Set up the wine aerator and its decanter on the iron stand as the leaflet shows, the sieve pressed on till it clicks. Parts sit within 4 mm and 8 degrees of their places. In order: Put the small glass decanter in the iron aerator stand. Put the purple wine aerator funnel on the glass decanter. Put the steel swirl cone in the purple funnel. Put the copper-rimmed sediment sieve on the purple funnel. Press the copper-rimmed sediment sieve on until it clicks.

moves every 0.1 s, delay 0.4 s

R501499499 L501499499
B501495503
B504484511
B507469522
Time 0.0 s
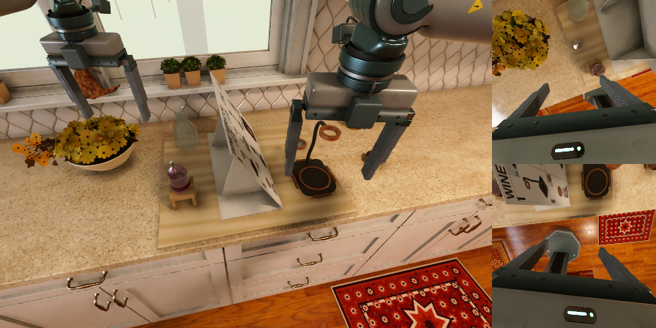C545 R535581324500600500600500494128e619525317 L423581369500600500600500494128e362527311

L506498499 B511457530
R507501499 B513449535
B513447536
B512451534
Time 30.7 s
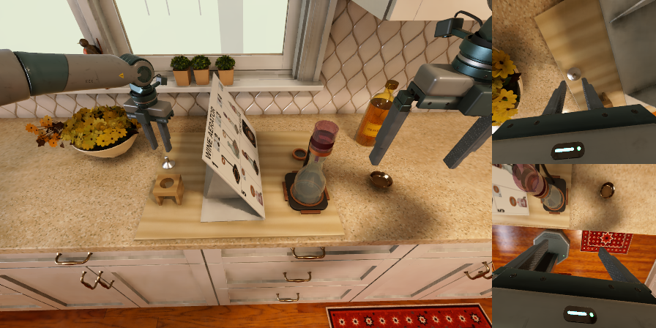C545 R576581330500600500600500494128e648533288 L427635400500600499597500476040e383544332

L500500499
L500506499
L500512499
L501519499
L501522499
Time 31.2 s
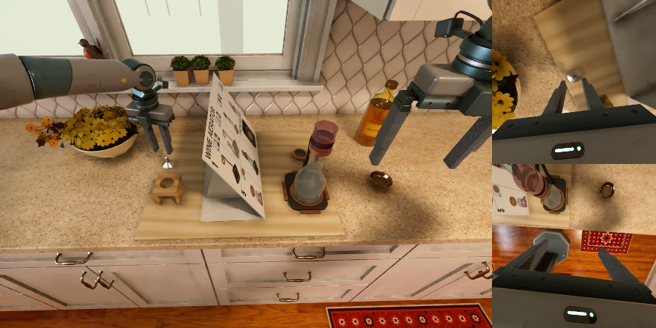C545 R576581330500600500600500494128e648533288 L427638401500600499597500476040e383545332

L502521499
L501517499
L501510499
hold
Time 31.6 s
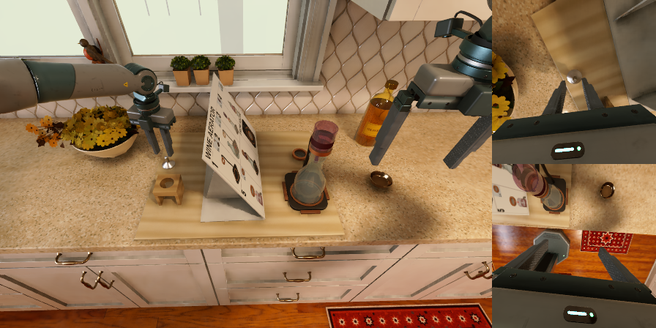C545 R576581330500600500600500494128e648533288 L427641401500600499597500476040e384548333

hold
L499499499501500500460
hold
hold
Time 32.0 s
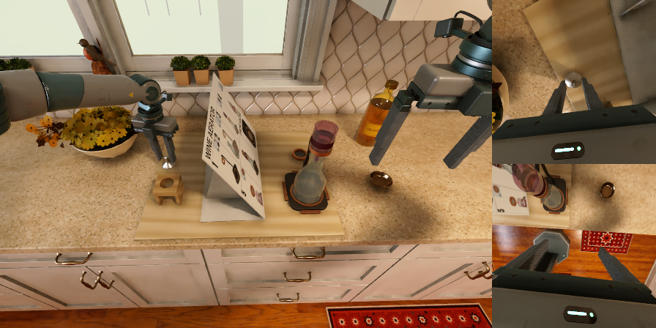C545 R576581330500600500600500494128e648533288 L428649401500600499597500476040e385552334

hold
hold
hold
hold
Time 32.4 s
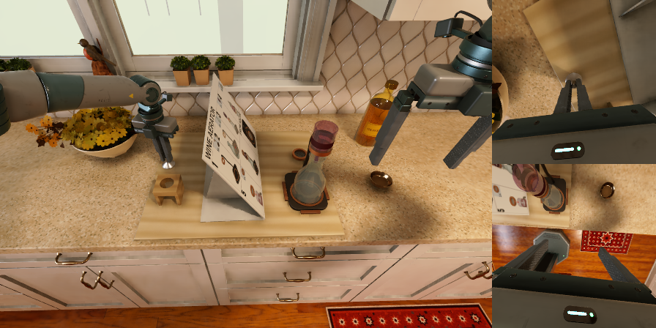C545 R576581330500600500600500494128e648533288 L428649401500600500597500476011e385552334

hold
L501499498
L502499498
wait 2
L500499499
hold
L500497499
L500489499
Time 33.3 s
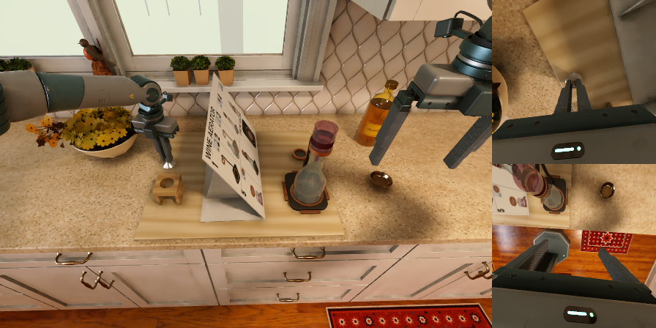C545 R576581330500600500600500494128e648533288 L428649401500600500597500476011e385551334

L500478499e501489500
L502462497e500480499
L505450495e500474498
L511443492e501470497
L516441490e503469497
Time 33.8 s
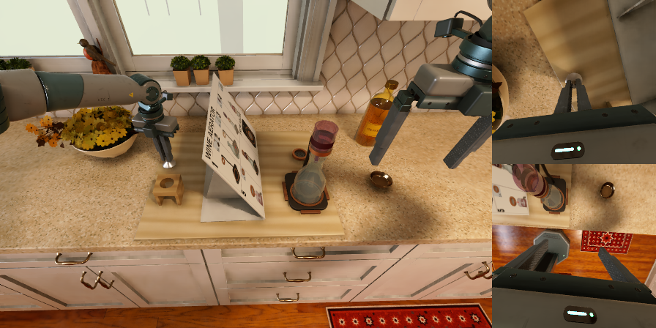C545 R576581330500600500600500494128e648533288 L428647401500600500597500476011e385551334

L518441488e504471497
L519441487e506471497
L520441486e508470497
L521440487e511470498
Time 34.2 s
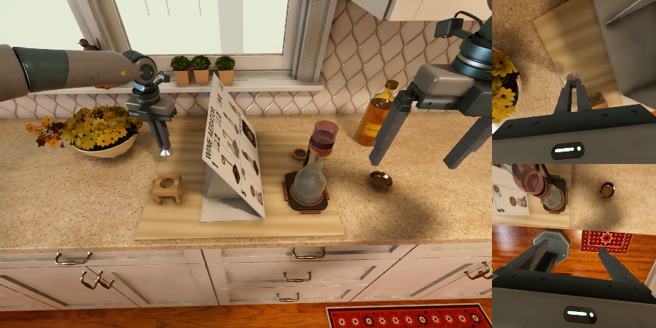C545 R576581330500600500600500494128e648533288 L431630400500600501597500476011e383542332

L522441486e512471498
L524443486e515472499
L529446485e518473500
L535450485e523474502
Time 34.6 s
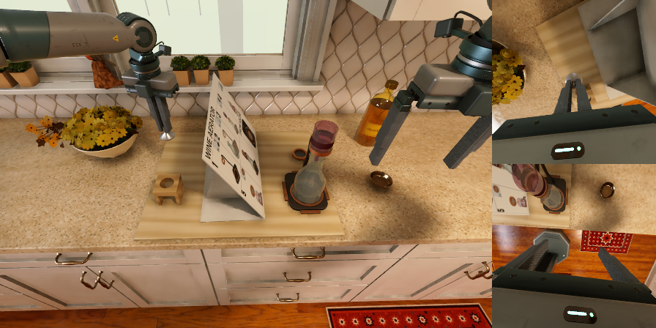C545 R576581330500600500600500494128e648533288 L438609395500600501597500476011e384530330

L542456484e528476505
L547463484e532479507
L552470484e536482508
L555476484e539484509
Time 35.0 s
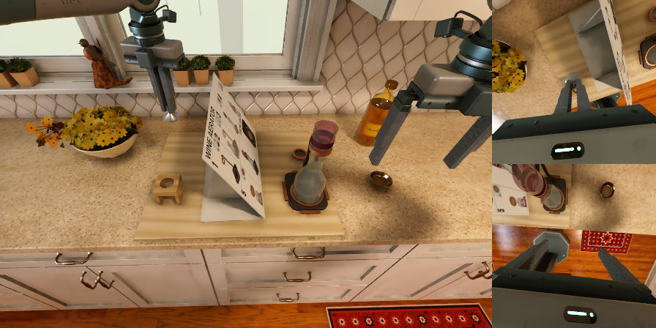C545 R576581330500600500600500494128e648533288 L448589391500600500597500476011e388519329

L557480485e542486509
L558483484e544488509
L559486485500500499500e546491509
L560488484e547492508
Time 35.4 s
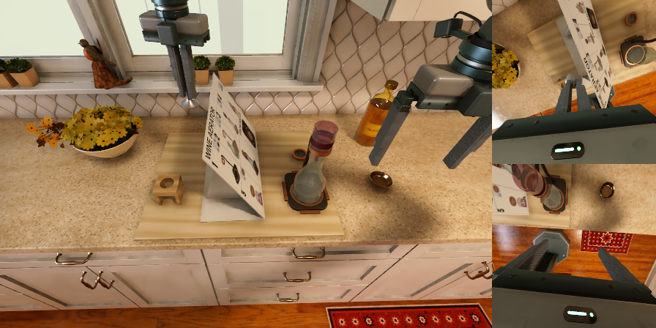C545 R576581330500600500600500494128e647533288 L465576385499600500597501476011e398510330

L559491485e549494507
L559493485e551496506
L560496485e553498504
L560498485e554500503
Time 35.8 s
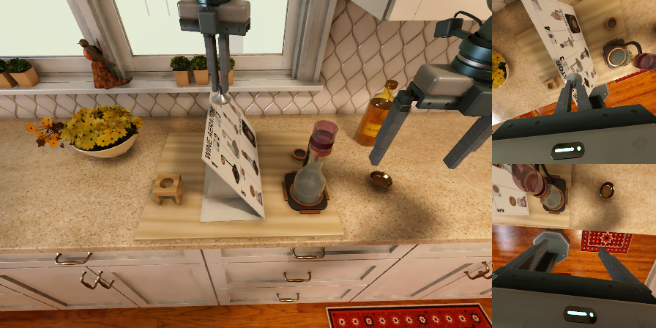C545 R576581330500600500600500494128e647533288 L486570380499600500597501476011e413505333

L560500486e555503502
L560501486e556506501
L560502486e558507498
L558503486e558509496
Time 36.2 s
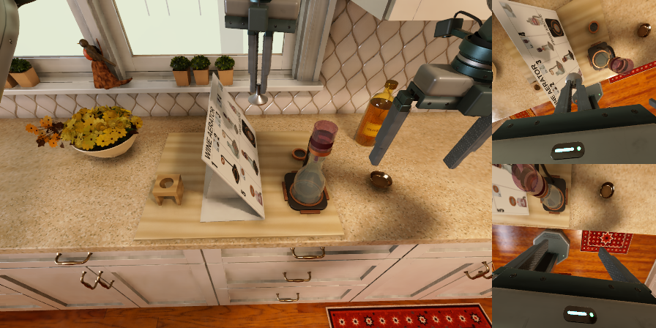C545 R576581330500600500600500494128e647533288 L508568375500600500597500476011e431502334

L552504487e552510495
L543506489e544511495
L529510492
L516514495
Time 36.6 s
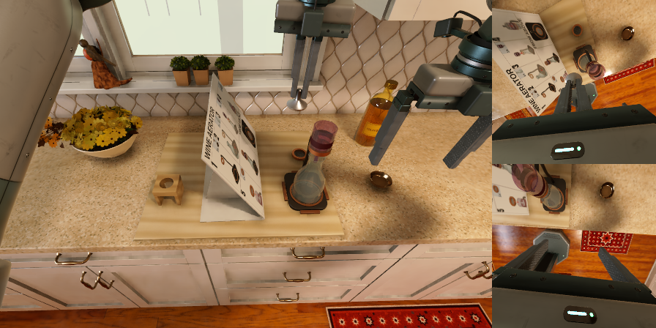C545 R576581330500600500600500494128e647533288 L528569371499600499597500476011e451503334

L506516498
L501516499
L499510498
L499504498
